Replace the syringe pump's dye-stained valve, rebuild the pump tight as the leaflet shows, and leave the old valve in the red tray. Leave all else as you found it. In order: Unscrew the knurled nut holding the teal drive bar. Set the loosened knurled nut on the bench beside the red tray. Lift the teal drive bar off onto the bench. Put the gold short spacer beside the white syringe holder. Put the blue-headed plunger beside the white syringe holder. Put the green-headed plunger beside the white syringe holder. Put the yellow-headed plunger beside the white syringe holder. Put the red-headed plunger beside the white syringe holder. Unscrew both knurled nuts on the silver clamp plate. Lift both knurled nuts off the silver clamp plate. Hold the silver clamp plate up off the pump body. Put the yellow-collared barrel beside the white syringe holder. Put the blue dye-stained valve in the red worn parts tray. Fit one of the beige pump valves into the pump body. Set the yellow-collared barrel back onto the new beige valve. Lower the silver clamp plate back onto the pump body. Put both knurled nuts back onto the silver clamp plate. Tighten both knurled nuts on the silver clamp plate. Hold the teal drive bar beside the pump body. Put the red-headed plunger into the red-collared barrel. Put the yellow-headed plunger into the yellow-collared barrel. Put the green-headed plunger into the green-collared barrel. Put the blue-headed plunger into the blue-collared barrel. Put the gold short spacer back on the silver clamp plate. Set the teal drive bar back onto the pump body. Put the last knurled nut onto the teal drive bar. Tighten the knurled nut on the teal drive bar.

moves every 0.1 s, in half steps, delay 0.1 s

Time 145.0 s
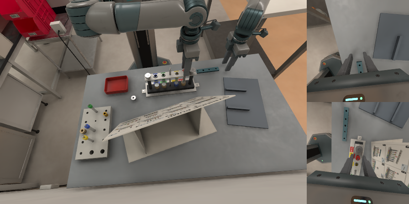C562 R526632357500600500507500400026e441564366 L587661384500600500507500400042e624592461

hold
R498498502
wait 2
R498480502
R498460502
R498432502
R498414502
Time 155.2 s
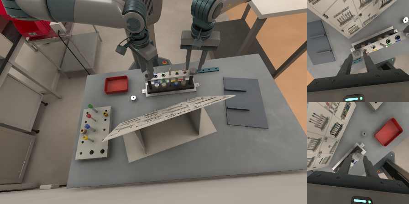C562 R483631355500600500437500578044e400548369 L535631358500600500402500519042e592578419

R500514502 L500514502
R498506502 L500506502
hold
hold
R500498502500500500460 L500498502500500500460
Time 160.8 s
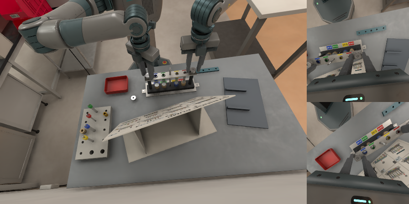C562 R483632355500600500564500423036e398570361 L535632358500600500598500482036e591566422

R500498502500646500500 L500498502500646500500
R500498502500646500500e503472508 L500498502500646500500e501526492
R500498502500648500500 L500498502500646500500
R500498502498648500500 L500498502500646500500
R499498504498646500500 L498498502500648500500e499522492
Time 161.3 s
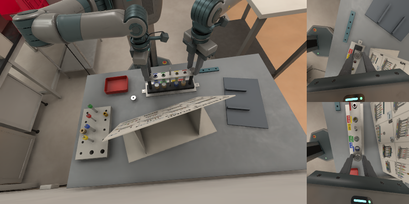C562 R483633354500600500466500406036e398564362 L535632358500600501534501406036e592571421

R499498504500646500500 L498498502500648500500
R500498502500646500500 L500498502500646500500
R498498502500646500500e504468513 L500500502500646500500e501522494
R500498502500646500500 L500498502500646502500
R498498502500646500500 L500498502500646502500
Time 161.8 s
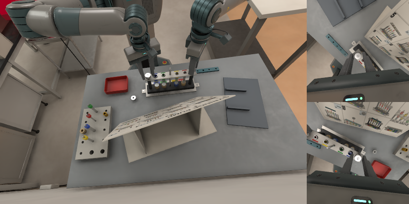C562 R483633355500600500400500492036e398557365 L535632358500600501428501430036e592575420

R500496502500646500500 L500498502500646502500e499520494
R500496502498646500500 L500498502500646500500
R500498502500622500500 L500498502498622500500
R500498502500578500500 L499500504500578500500
hold
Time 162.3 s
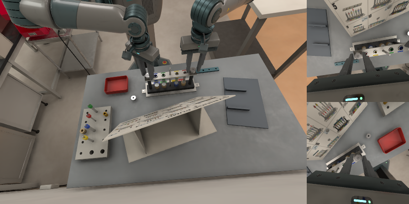C562 R482633355500600500433500574036e399551368 L535632358500600500401500514036e592579419

L500498502500512500500
R500498502500502500464 L498498502500502500464
hold
hold
hold
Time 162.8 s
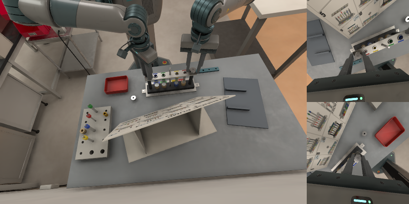C562 R482633355500600501437500578027e400550368 L535632358500600501402500519036e592579419

hold
L500498502
hold
hold
R500498502498476500500e502504498 L500498502498476500500
R500498502498432500500 L500498502498432500500e500490502
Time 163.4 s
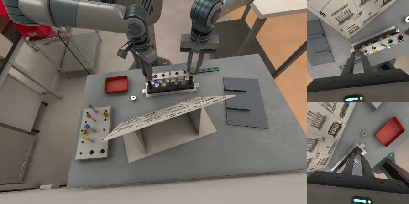C562 R482633355500600500432500573027e400550368 L535632358500600501401500513027e592579419

R500498502498390500500 L500498502500390500500
R500498502500366500500 L500498502500366500500
R500498502500358500500 L500498502500358500500e496480501
R500498502500354500500 L500498502500354500500
R500498502500354500500e498536486 L500498502500354500500
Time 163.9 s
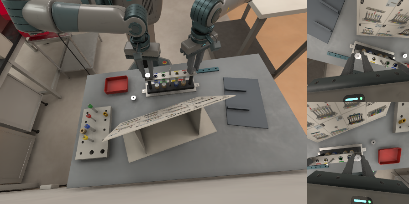C562 R482632355500600500401500487027e399557365 L535632358500600500432500427027e592575420

R500498502500354500500 L500498502500354498500
R500498502500354500500 L502498502500354498500
R500498502500354500500 L502498502500354498500e494480501
R500498502500354500500 L502498502500352498500
R500498502500354500500e501530490 L502498502500352498500
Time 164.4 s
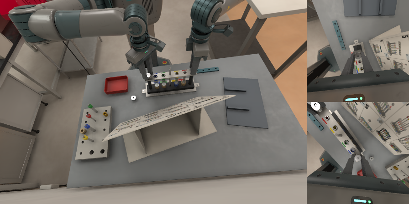C562 R482632355500600500461500408027e398564362 L535632358500600500529500404027e592571421

R500498502500352500500 L502498502500354498500
R500498502500352500500 L502498502500354498500e492476503
R500498502500354500500 L502498502500354500500
R500498502500354500500 L500498502500354500500e490472503
R500498502500354500500 L499498504500354500500
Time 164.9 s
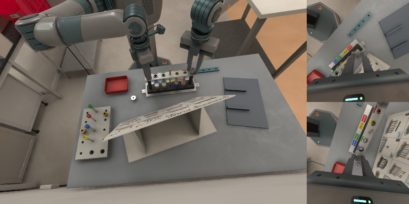C562 R482632355500600500560500420027e398570361 L535632358500600500597500477027e591566422

R500498502500354500500e507524493 L499498504500352500500
R500498502500354500500 L499498504502352500500
R500498502500354500500 L499498504502354500500e488472502
R500498502500352500500 L499498504500354500500
R500498502500352500500 L499498504500354500500
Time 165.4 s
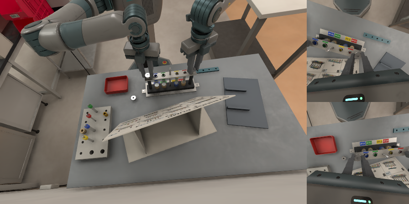C562 R482632355500600500600500501027e398575359 L535632358500600500576500565027e589560424

R500498502500354500500e509522495 L499498504500354500500e484470502
R500498502500354500500 L499498504500354500500
R500498502500378500500 L500498502500378500500
R500498502500422500500 L500498502500422500500
hold
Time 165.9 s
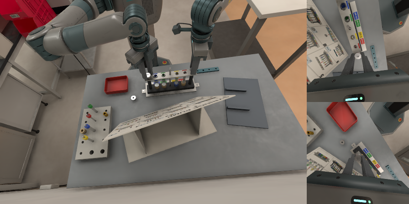C562 R482632355500600500560500580027e399579358 L535632358500600500495500600027e587554425

hold
hold
hold
R500498502498500500510 L500498502500500500510
L500498502500500500509
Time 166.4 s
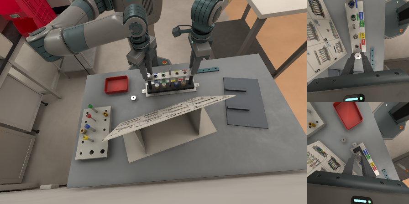C562 R482632355500600500556500583036e399579358 L535632358500600500490500599037e587554425

hold
R500498502500500500500
R500498502500508500500 L500498502500508500500
R500498502500546500500 L500498502500546500500e501510494
R500498502500590500500 L500498502500590500500
